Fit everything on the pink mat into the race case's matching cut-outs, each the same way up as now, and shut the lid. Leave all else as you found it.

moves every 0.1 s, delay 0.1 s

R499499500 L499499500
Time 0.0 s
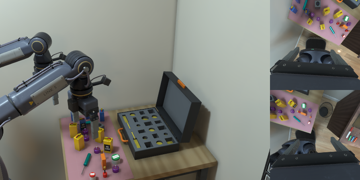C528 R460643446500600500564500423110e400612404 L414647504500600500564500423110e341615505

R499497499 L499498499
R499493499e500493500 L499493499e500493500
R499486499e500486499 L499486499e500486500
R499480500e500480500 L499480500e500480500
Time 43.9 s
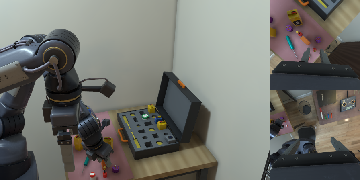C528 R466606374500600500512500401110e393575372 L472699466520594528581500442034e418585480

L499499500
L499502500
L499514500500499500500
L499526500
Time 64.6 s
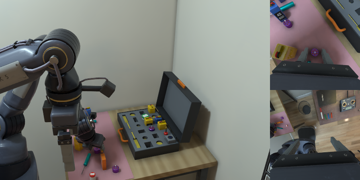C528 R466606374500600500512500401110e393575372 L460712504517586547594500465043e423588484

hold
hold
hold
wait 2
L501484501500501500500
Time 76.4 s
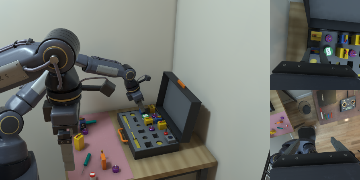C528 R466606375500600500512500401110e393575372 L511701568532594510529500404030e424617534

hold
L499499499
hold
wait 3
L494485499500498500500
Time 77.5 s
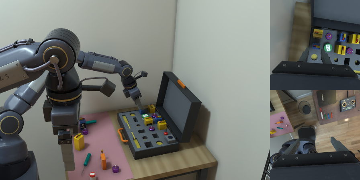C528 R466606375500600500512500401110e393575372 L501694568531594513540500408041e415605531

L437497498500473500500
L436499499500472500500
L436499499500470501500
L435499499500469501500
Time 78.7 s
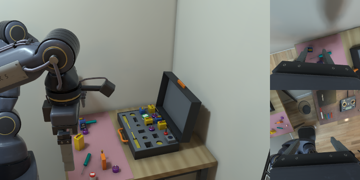C528 R466606374500600500512500401110e393575372 L427694566502594534600499496051e385582512

hold
hold
hold
hold
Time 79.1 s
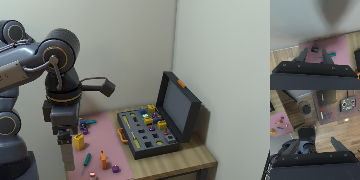C528 R466606374500600500512500401110e393575372 L422695566500594534600499501051e383581511

L500499500
L500499501
hold
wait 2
L499509499
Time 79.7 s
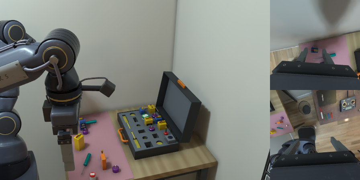C528 R466606375500600500512500401110e393575372 L423695566500594534600499501051e384581511

L498518498500500501500e513506509
L498521498
L499518499500500500471
L499512499
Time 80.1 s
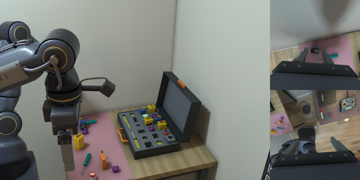C528 R466606375500600500512500401110e393575372 L423702566499594534600500501051e390584515

L499506499
hold
hold
hold
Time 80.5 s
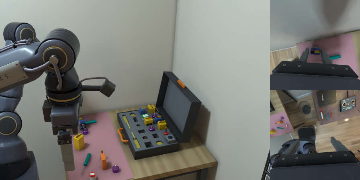C528 R466606375500600500512500401110e393575372 L423705566500594534600500501031e391585516

hold
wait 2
L502483499500502500500
L507468497500505500500
L519463490500510500500
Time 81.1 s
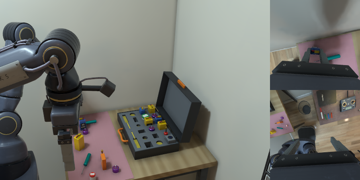C528 R466606375500600500512500401110e393575372 L423703566500594534600500499030e389584515

L534466484500513500500
L545474480500515500500
L549485477500517500500
L552493476500518500500
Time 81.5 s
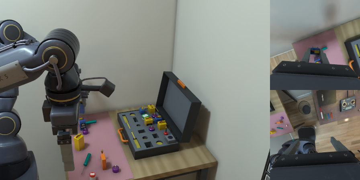C528 R466606374500600500512500401110e393575372 L439688559507594533598500479030e384581511

L554496476500519499500
L553498476500520499500
L553499475500521499500
L553499475500521500500
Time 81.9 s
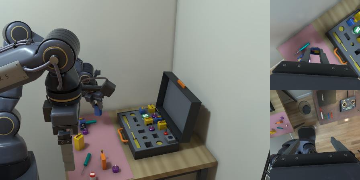C528 R466606375500600500512500401110e393575372 L459687550515594531590500455030e392583512

L553498475500521500500
L553499475500521499500
L553499475500521499500
L553499475500521499500
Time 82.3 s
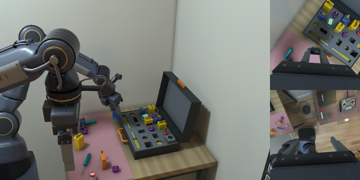C528 R466606374500600500512500401110e393575372 L482687540523594525572501430030e405587514

L552499475500519499500
L553499474500518499500
L552500475500517499500
L550504476500516499500
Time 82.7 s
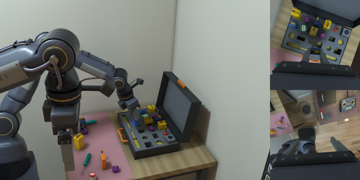C528 R466606374500600500512500401110e393575372 L505687529530594517549500413030e418595514

L545507478500513499500
L533511484500509500500
L518512491500505500500e517518502
L506508496500503499500
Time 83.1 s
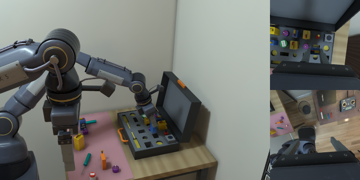C528 R467606374500600500512500401110e393575372 L524691520532594510531500405030e432605513

hold
L499499500
hold
L499500500
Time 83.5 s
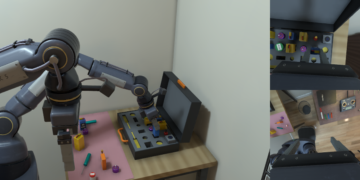C528 R466606374500600500512500401110e393575372 L526693519533594510528500404030e434608514

L498501499500499501500
L497503499
L498505499
L498506500
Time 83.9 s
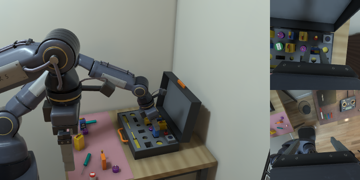C528 R466606374500600500512500401110e393575372 L525694519532594510529500404030e434608514

L499509500
L499511500
L499511500
L499510500
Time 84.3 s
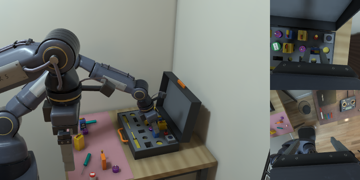C528 R466606374500600500512500401110e393575372 L525698519532594510529500404030e435609514

L499508500
L499505500500500500511
L499503499
L499501499
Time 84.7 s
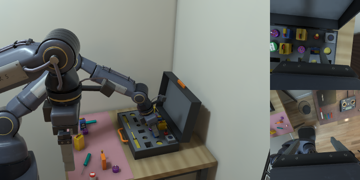C528 R466606374500600500512500401110e393575372 L525702519532594510529500404030e436611514

hold
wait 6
L498499499
hold
L499499500
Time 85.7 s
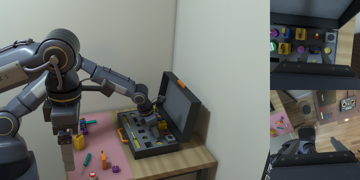C528 R466606374500600500512500401110e393575372 L525702519532594510529500404041e436611514

hold
L499497499
L496484497
L491472494500500501500
L476474483499500503500
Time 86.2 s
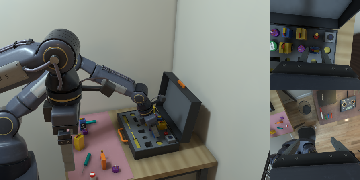C528 R466606374500600500512500401110e393575372 L524698518532594510529500404041e434607514

L460484472498500506513
L451491466498501508500
L450496465498501509500
L450499465497501509500
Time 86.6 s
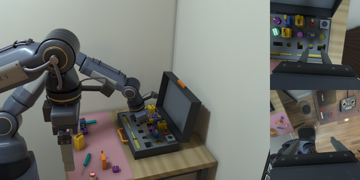C528 R466606374500600500512500401110e393575372 L508692507524597507528500404045e424597510

L450500465497500509500
L449501464497500510500
L450502464497501510500
L451505465497501509500e487492498
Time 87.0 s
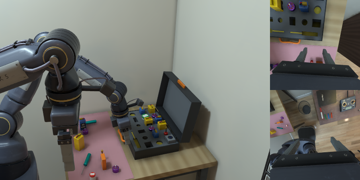C528 R466606374500600500512500401110e393575372 L489692494512599504528500404054e418591508

L453508467497500508500
L464512476498500506500
L479513486
L490509493499500502500
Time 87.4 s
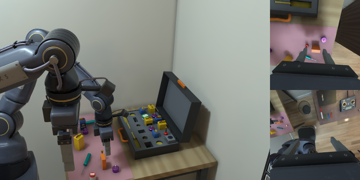C528 R466606374500600500512500401110e393575372 L471695481502600500527500404054e414589507

hold
hold
hold
L499513501
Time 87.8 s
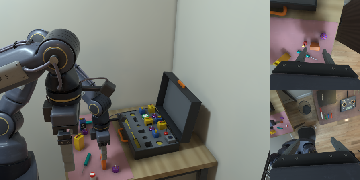C528 R466606374500600500512500401110e393575372 L469698479500600500527500404054e415589506

L499524501501501500477
L499520501
L499508500
hold
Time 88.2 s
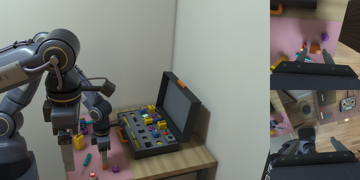C528 R467606374500600500512500401110e393575372 L469705479500600500526501404054e420591505

L499500500
hold
hold
hold
hold
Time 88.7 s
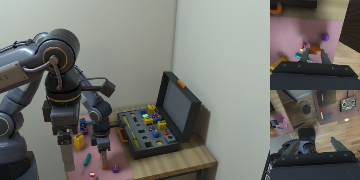C528 R466606374500600500512500401110e393575372 L469705479500600500526501404039e420591505

L500500500500500500490
L500497500
L499483500
L499467501
L502457508
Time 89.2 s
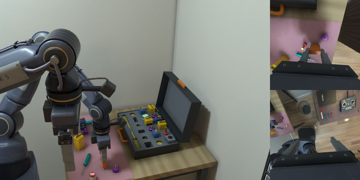C528 R466606374500600500512500401110e393575372 L469698479500600501526501404039e415589506

L507457517
L514469533
L520484545
L523494552500499500500
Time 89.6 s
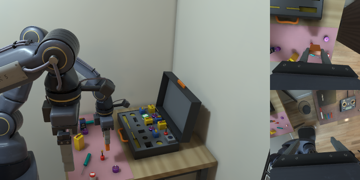C528 R466606374500600500512500401110e393575372 L473686489500600500526500404039e409587508

L524497553
L523498553
L523499552
L524500554500499499500
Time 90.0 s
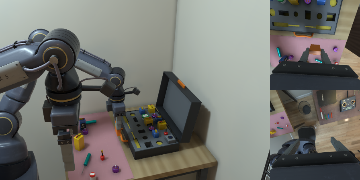C528 R466606374500600500512500401110e393575372 L484684512500600500527500404039e413591514

L523500553
L523501552e519524518
L524503553
L523509551
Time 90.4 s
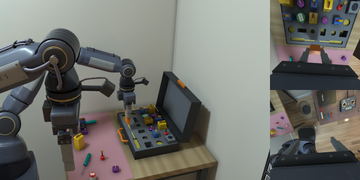C528 R466606374500600500512500401110e393575372 L494685535500600499528499404039e420599520

L520514546501499500500
L514518532
L507519515
L502511504
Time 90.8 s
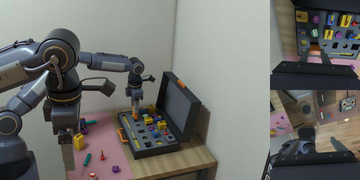C528 R466606375500600500512500401110e393575372 L502692552499600500529500404039e430613526

L500503500500500499500
L499499499
hold
hold
hold
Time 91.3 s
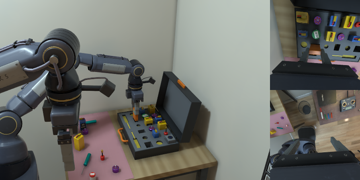C528 R466606375500600500512500401110e393575372 L502694552500600500529500404039e430615527

L499500499
L499502499
L499505499501501500500
L499506499
L500508499500500500500
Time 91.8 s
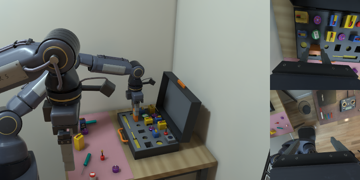C528 R466606375500600500512500401110e393575372 L502696552500600500528500404039e431615527

L499510500
L499510500
L499509499
L499507499
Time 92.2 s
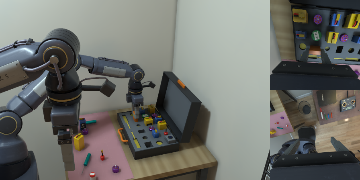C528 R466606375500600500512500401110e393575372 L502700552500600500528500404039e431617527

L499505499500500500511
L499503500
hold
L499500499
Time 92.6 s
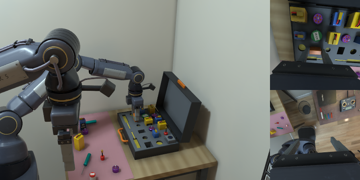C528 R466606375500600500512500401110e393575372 L502702552500600500528500404050e432618528

hold
hold
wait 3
L492489498500502500500
L483481496500505500500
